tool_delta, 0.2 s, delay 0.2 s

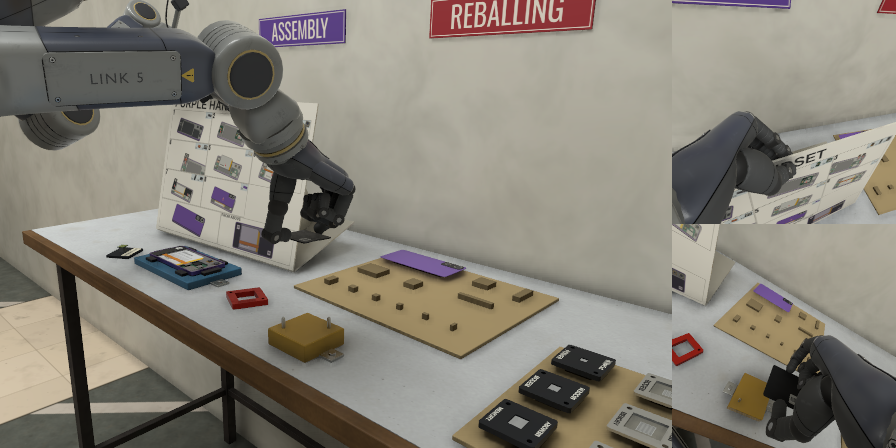R -39 185 627, -10 99 12, 73 -1 68, 24, tips 16 20 106, 16 74 109, 6 45 63, -10 43 56, -22 42 51. L -208 45 1103, 46 77 -44, -67 -3 -74, 0, tips 16 -40 123, 21 -52 126, 2 -50 125, -12 -49 121, -27 -48 108. Base. Camera 335, 0 25 97, 100 -1 0

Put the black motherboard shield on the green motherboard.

R500500500500500500486t500504500i500495499m500500500r500500500l500500500 L503493518496500501500t500469484i498522489m502509495r501501500l500500500
